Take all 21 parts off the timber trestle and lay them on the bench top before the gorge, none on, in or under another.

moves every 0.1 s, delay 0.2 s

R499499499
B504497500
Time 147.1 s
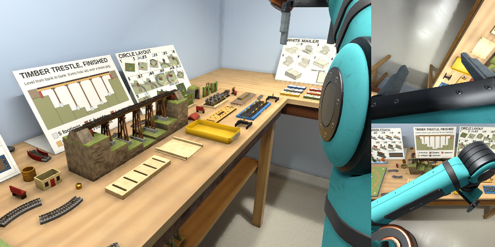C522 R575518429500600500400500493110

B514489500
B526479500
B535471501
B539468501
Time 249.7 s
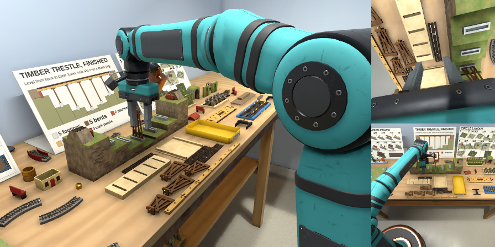C522 R466576440499600498414500551043

R487480555487501508500
R488484550488501508500
R490490543490501507500
R493500529493501505500
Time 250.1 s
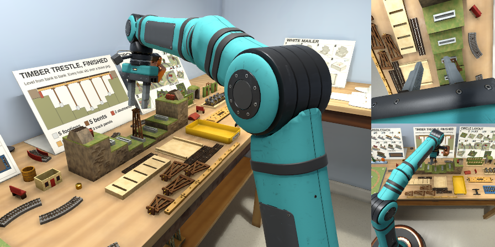C522 R461569461489598481415500552043

R496511515496501503500
R498522504
R500530500499500500500
R501528500
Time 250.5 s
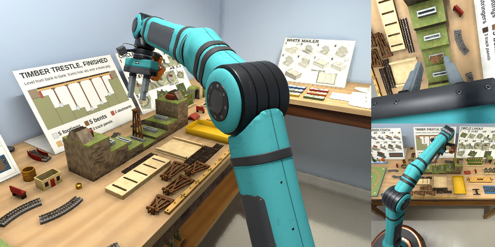C522 R457568474482594472415500553043

R501521500
R501510499
hold
hold
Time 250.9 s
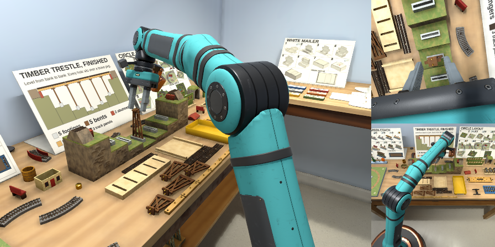C522 R457578475482594471415500553043

hold
R501498499500500500486
hold
hold
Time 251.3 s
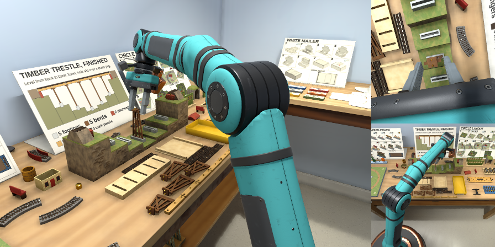C522 R457579475482594471415500553043

hold
R501496499
R501491499
R501486499
R501485499
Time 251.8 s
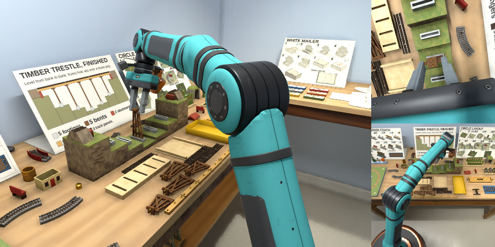C522 R457579475482594471415500553033

R501487499
R501492499
hold
hold
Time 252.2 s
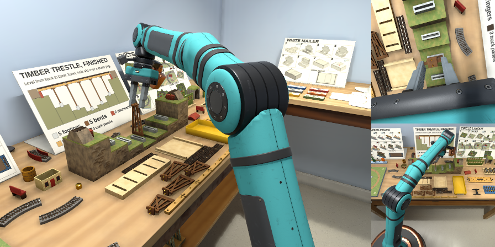C522 R457575475482594471415500553033

hold
R501493499
R503487498
R511485493
R522487485501499500500
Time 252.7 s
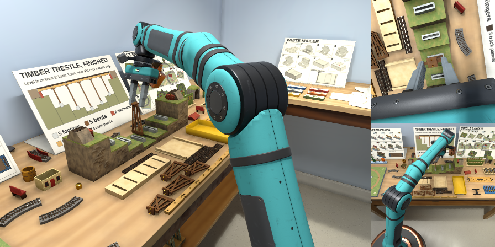C522 R457573475482594471415500553033

R535491475501498500500
R542494465503498499500
R538499455506498496500
R528502446511498493500
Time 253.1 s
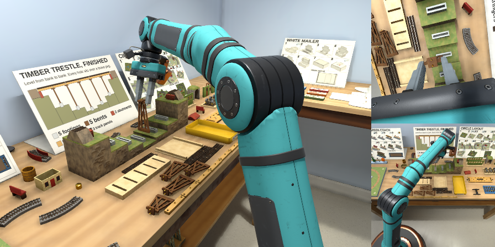C522 R463570470482594471415500552033

R516503441515497491500
R509504439517498490500
R503504439518498489500
R500505440519499489500
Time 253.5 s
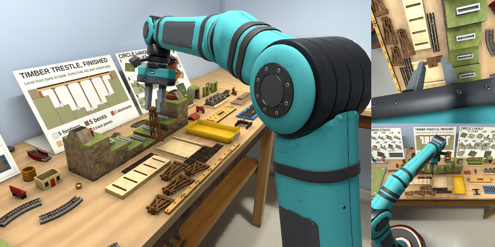C522 R475571450491598484413500549033

R497504440520499489500
R496505440520499489500
R495505440520499489500
R494507441519499490500
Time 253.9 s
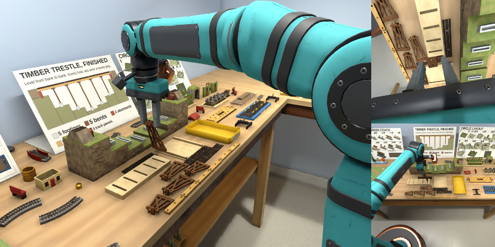C522 R475573428505599509412500548033

R494509443518499490500
R495511447517499491500
R496513456514499493500
R498515468510499495500
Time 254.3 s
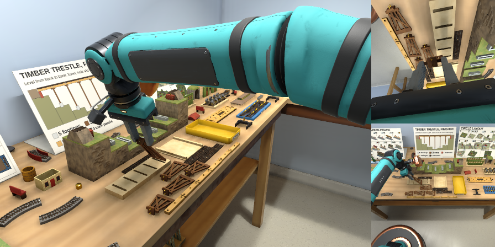C522 R473576406518593533412500547033

R499524482505499497500
R500531492
R499534495
R498532494
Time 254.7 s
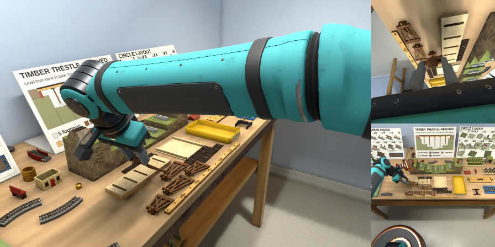C522 R472583396523586545411500546033

R496530490
R496530489
R496530490
R497530492
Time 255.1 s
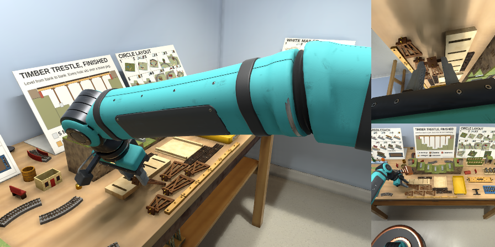C522 R471594394523587545411500546034

R498524494
R500517496
hold
R501502499
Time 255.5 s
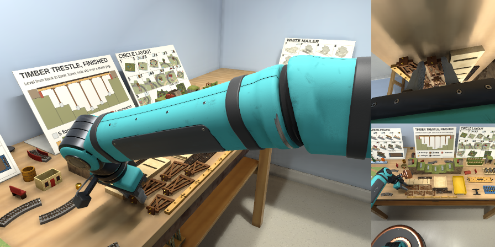C522 R469606391523586545411500546034

hold
hold
R501500500500500500515
R501500500500500500510
hold
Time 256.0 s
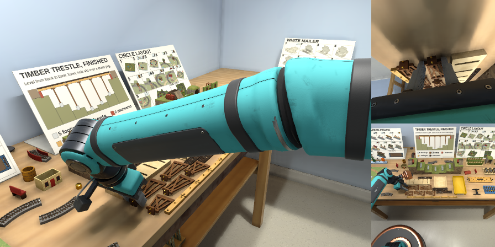C522 R469607391523587545411500546033

hold
R501494499
R500487499
R499474502499501501500
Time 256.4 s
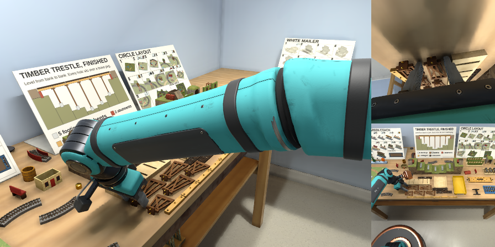C522 R469608391523587544411500546043

R496460508498501502500
R490452519496501503500
R484452528493501504500
R480458537491501504524
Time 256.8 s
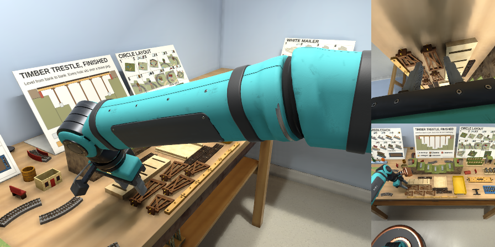C522 R468600392522587543411500547043

R477464543490502505500
R475470546489502506500
R474475548489502507500
R473478550489502507500
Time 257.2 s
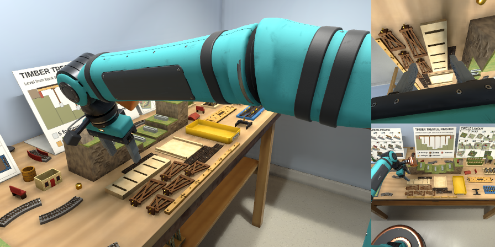C522 R460583407518593532412500548067

R473482550488502507500
R472488551488502508500
R472495552488503508500
R474508548489502508500
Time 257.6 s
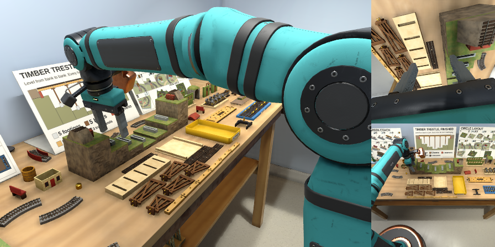C522 R450575425510598516414500550067

R478524541491502506500
R485535529494501505500
R492537516497501503500
R497531506
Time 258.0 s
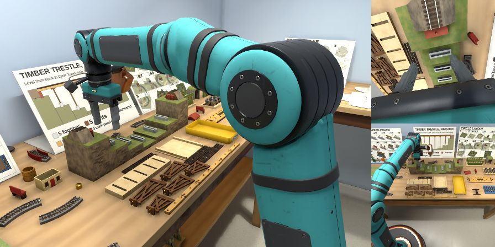C522 R440580442502600502415500553067

R500522500
R501513499500500500500
hold
hold
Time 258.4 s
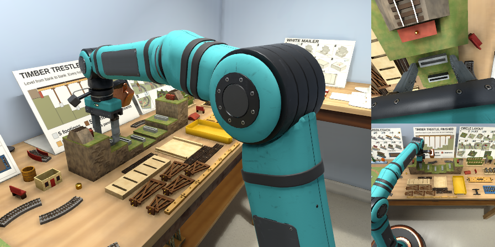C522 R438591445500600500415500553067

hold
hold
R501498499500500500485
hold
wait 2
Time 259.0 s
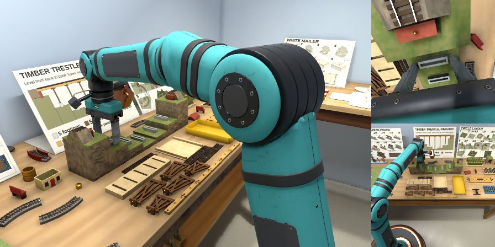C522 R438592445500600500415500553058

R501496499
R501492499
R501489499
R500488499
R500490499
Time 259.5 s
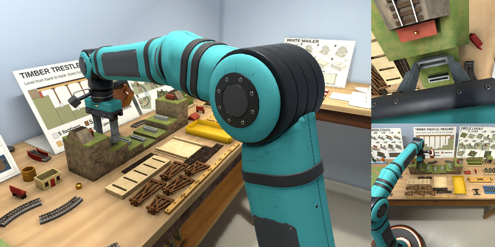C522 R438591445500600500415500553058

hold
hold
hold
R509496499
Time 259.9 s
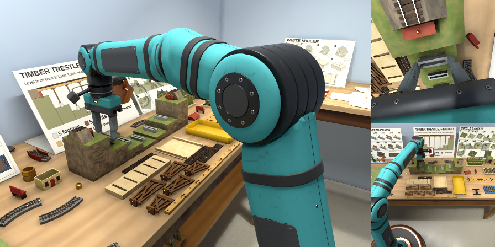C522 R438588445500600500415500553058

R519493499
R536489500
R548486500
R556486500
R557489500
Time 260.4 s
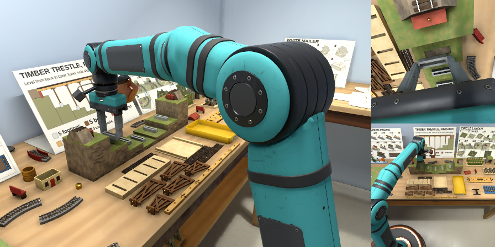C522 R444587445500600500415500553058

R555494500
R552499500
R547507500
R542514499
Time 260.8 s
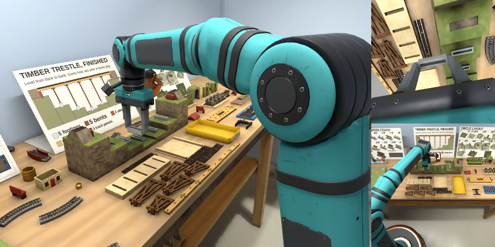C522 R464583446499600500415500553058

R531523499
R521528499
R511531499
R505531500
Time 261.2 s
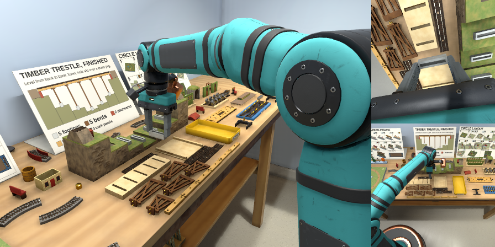C522 R479588446500600500415500553058

R502530499
R501528499
R501522499
R501515499
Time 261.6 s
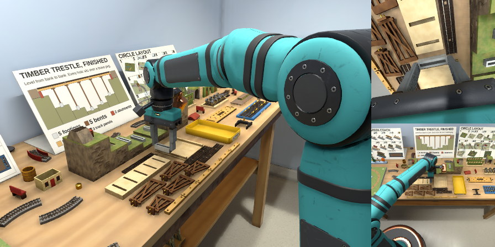C522 R482600446500600500415500553058

R501507499
hold
hold
R501500499500500500514
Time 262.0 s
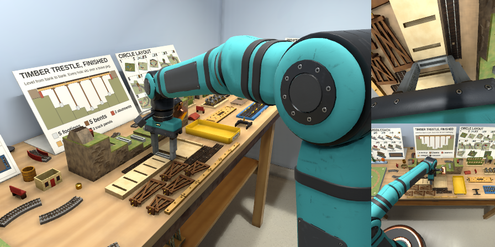C522 R482607446500600500415500553058

R501500499500500500509
hold
hold
R500497499
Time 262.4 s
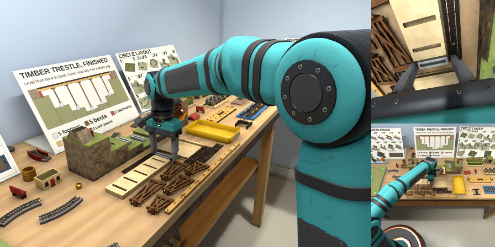C522 R482607446500600500415500553066

R500491499
R500485500
R496480502
R489478504
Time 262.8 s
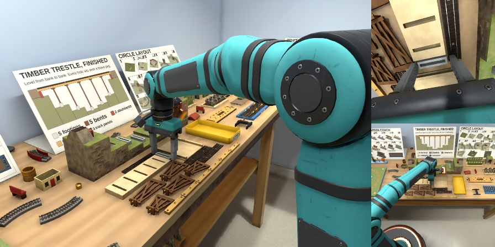C522 R482606446500600500415500553067

R474476510
R461476515
R451477520
R448479520
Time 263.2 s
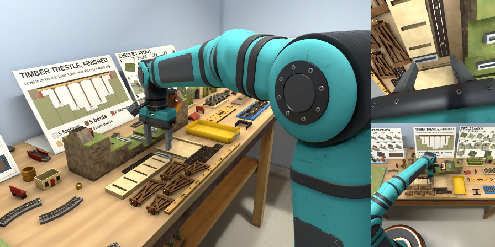C522 R478599448500600500415500553067

R449482520
R453487518
R463495514500500501500
R474504510
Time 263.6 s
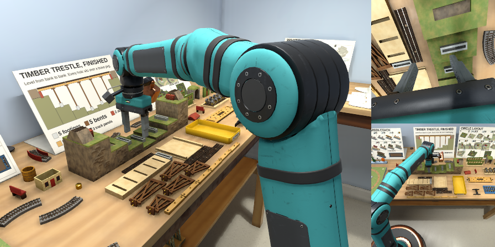C522 R457591456501600500415501553067

R487515505
R495523502
R500522500
R501515499
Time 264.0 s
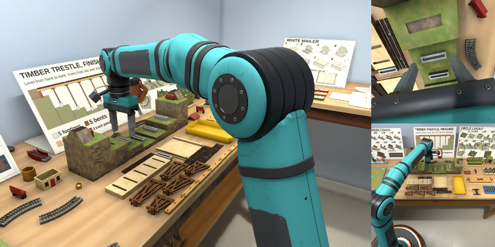C522 R448594459500600500415500553067

hold
hold
R501499499
hold
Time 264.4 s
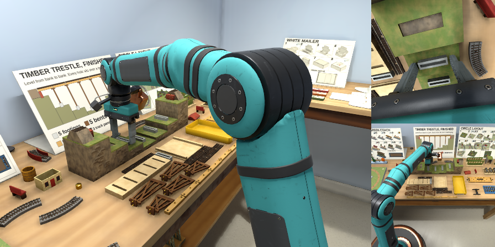C522 R448600459500600500415500553067

hold
R501498499500500500485
hold
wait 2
R501498499
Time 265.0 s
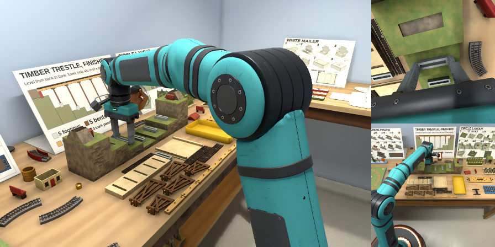C522 R448599459500600500415500553058

R501494499
R501490499
R501487499
R501489499
R501492499
hold
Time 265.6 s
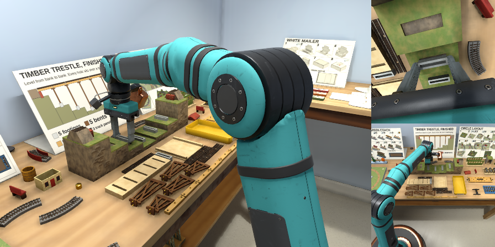C522 R448597459500600500415500553058

hold
hold
R507499496
R515498491
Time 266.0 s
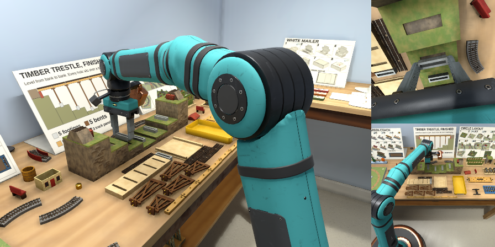C522 R448595459500600500415500553058

R528496483
R539493477
R548489474
R552484475
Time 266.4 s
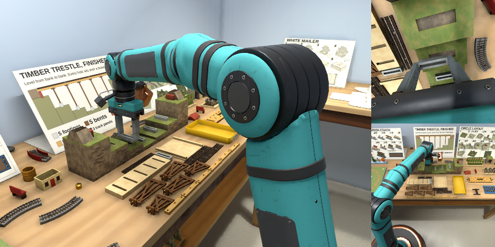C522 R454595456500600500415500553058

R551477481
R547472488
R540473495
R534480499
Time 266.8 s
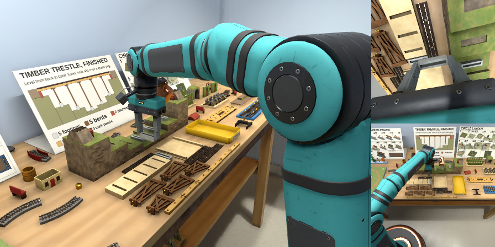C522 R470590448499600500415499553058

R527501501
R521521501
R513540500
R507548500
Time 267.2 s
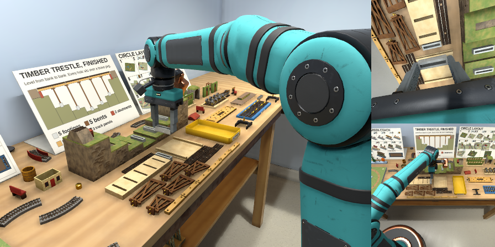C522 R484585448500600500415500553058

R503545500
R502536499
R501523499
R501514499
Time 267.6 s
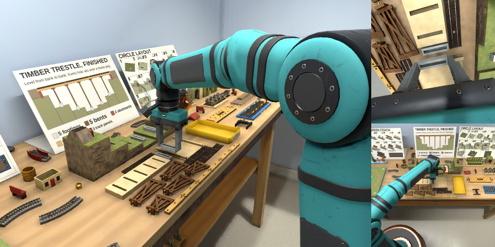C522 R486602448500600500415500553058

hold
hold
hold
hold
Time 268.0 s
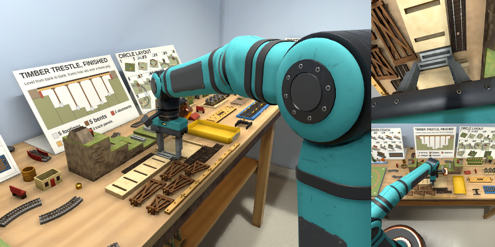C522 R486607448500600500415500553058

R501499499500500500514
R501499499500500500509
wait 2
R501498499
R501491499
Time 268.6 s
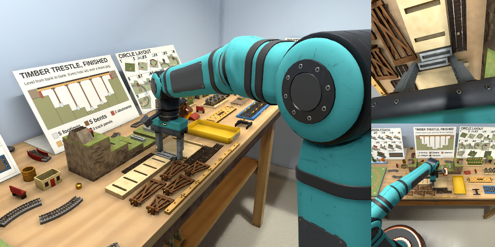C522 R486607448500600500415500553067

R500482499
R498473499
R493469497
R479466494
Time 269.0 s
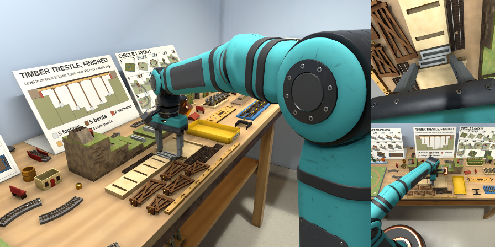C522 R486604448500600500415500553067

R465466489500500500478
R453467486
R447469485
R445470484
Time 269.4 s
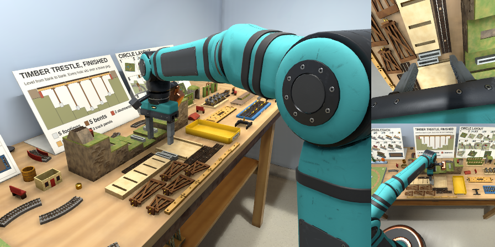C522 R477592446500600500415500553057

R444472484
R444473484
R444473484
R446475484
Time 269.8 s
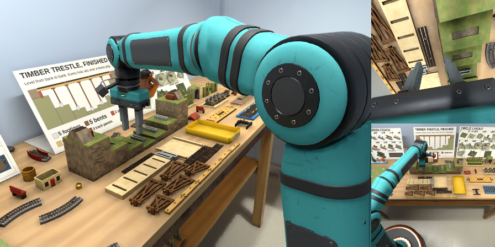C522 R457581440501600500415500553045

R449478484
R458484487
R468491490
R482502494
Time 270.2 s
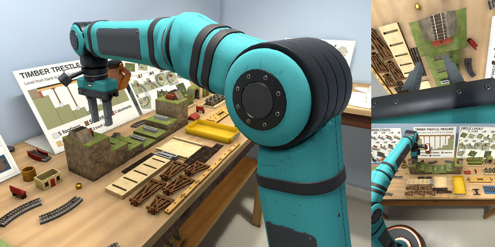C522 R437573434501600500415500553045

R492512496
R499515499
R501513499
R501507499
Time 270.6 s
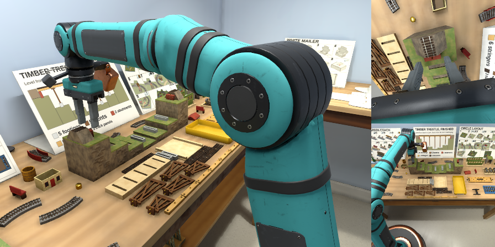C522 R430575432500600500415500553045

R501502499
hold
hold
R501499499500500500485
hold
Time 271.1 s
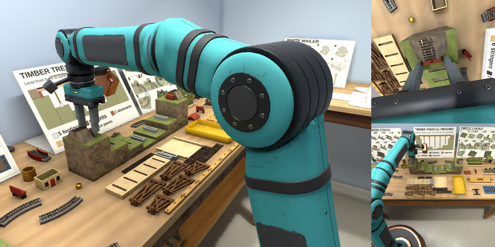C522 R430578432500600500415500553045

hold
hold
R501496499
R501492499
R501488499
